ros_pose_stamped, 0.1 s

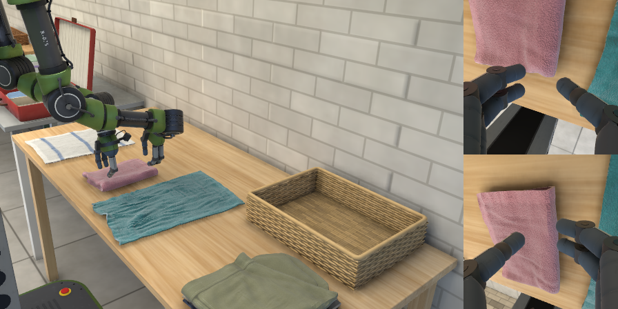R 446 -122 95, -3 40 -92, 3 -92 -40, 33, tips 0 -26 145, 12 24 147, -12 24 147. L 281 -122 94, 3 34 -94, 1 -94 -34, 32, tips 0 25 145, 12 -24 146, -12 -24 147. Base. Camera -275 -1476 777, 58 71 -41, 78 -63 2
right_pose: {position: {x: 0.4456, y: -0.1221, z: 0.0947}, orientation: {x: -0.979, y: -0.016, z: 0.011, w: 0.205}}
right_gripper: {position: 0.0326}
right_thumb: {thumb_x: 0.0000, thumb_y: -0.0255, thumb_z: 0.1452}
right_index: {index_x: 0.0115, index_y: 0.0241, index_z: 0.1466}
right_middle: {middle_x: -0.0115, middle_y: 0.0242, middle_z: 0.1467}
left_pose: {position: {x: 0.2811, y: -0.1222, z: 0.0940}, orientation: {x: -0.985, y: -0.005, z: -0.015, w: 0.174}}
left_gripper: {position: 0.0322}
left_thumb: {thumb_x: 0.0000, thumb_y: 0.0254, thumb_z: 0.1454}
left_index: {index_x: 0.0115, index_y: -0.0239, index_z: 0.1464}
left_middle: {middle_x: -0.0115, middle_y: -0.0240, middle_z: 0.1468}
base: {forward: 0.0000, left: 0.0000, turn_left: 0.000}

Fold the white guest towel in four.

right_pose: {position: {x: 0.4458, y: -0.1221, z: 0.0946}, orientation: {x: -0.979, y: -0.016, z: 0.011, w: 0.205}}
right_gripper: {position: 0.0328}
right_thumb: {thumb_x: 0.0000, thumb_y: -0.0253, thumb_z: 0.1451}
right_index: {index_x: 0.0115, index_y: 0.0242, index_z: 0.1463}
right_middle: {middle_x: -0.0115, middle_y: 0.0243, middle_z: 0.1463}
left_pose: {position: {x: 0.2813, y: -0.1222, z: 0.0939}, orientation: {x: -0.985, y: -0.005, z: -0.015, w: 0.174}}
left_gripper: {position: 0.0317}
left_thumb: {thumb_x: 0.0000, thumb_y: 0.0253, thumb_z: 0.1452}
left_index: {index_x: 0.0115, index_y: -0.0240, index_z: 0.1464}
left_middle: {middle_x: -0.0115, middle_y: -0.0237, middle_z: 0.1470}
base: {forward: -0.0040, left: 0.0235, turn_left: 0.002}
